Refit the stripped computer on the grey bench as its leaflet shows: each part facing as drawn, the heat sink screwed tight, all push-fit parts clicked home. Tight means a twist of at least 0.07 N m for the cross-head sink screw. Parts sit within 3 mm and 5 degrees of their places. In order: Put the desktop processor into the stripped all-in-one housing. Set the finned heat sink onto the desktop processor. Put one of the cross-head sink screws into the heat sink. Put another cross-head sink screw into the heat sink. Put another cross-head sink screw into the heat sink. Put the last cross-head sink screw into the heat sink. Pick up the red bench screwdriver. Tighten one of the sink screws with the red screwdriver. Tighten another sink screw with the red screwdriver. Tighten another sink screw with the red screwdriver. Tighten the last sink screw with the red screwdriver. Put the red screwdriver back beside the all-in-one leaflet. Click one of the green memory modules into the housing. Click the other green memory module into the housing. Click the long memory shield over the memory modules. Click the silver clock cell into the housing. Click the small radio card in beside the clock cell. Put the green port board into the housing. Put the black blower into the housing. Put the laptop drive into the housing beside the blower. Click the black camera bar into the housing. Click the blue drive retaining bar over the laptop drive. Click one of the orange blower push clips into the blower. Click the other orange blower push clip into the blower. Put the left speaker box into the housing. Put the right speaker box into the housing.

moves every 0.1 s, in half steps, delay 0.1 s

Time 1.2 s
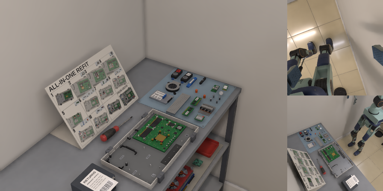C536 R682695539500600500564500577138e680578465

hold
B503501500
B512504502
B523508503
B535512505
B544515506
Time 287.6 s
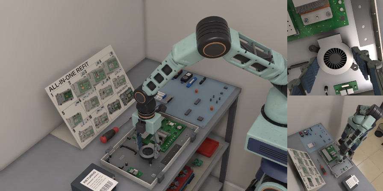C536 R492756504501600500582499443071e539618477

R500520500
R500512500
hold
hold
R500504500500500500510
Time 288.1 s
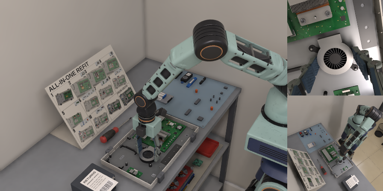C536 R492759504501600500582499443071e538620477

hold
hold
hold
R500492500
R498478501
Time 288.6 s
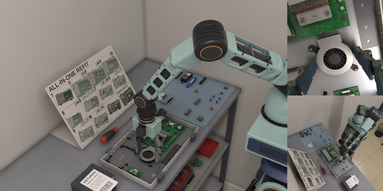C536 R492759504500600500582500443081e538620477

R500468500
R500466500
R500474500
R500486500
hold
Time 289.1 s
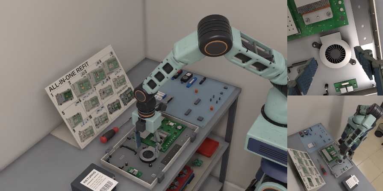C536 R492751504500600500582500443081e542615476

hold
R504484522500500500460
R510470546500500500460
R516476573500500500460
R519492591500500500460
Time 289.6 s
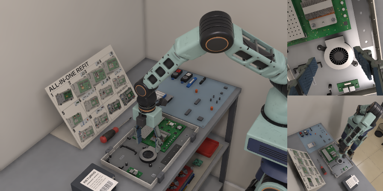C536 R494747511500600500582500443069e543612481

R522500601500502500460
R522500601500502500469
R522500601
R520500603
R522500604
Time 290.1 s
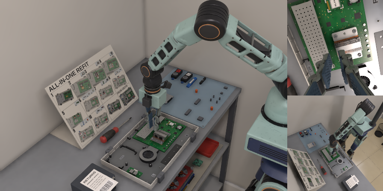C536 R499747538500600500582500442018e541613499

R523500603
R522500601500502500500
R522500601
R522500601
R522502601
